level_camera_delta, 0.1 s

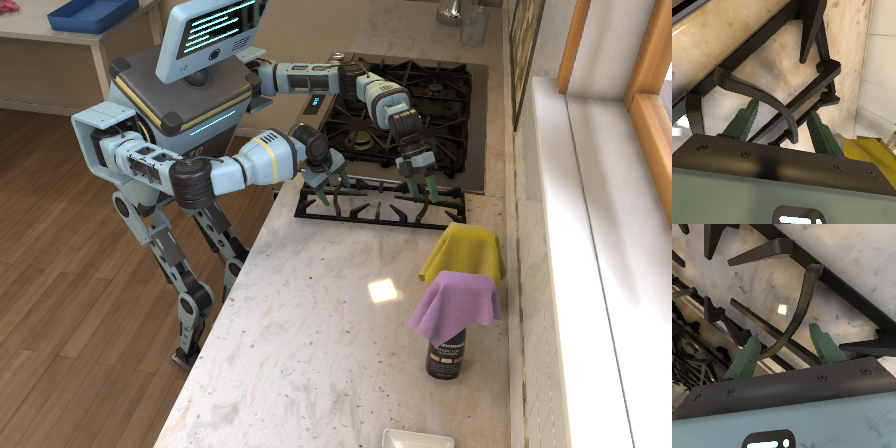R 7 954 1339, 32 91 25, -73 40 -56, 68. L 250 950 1311, 30 85 -43, 50 -52 -69, 68. Base. Camera 997, 0 62 78, 100 -1 0

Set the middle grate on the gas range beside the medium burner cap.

R503510504500500500500 L504512494500500500500 B500500500
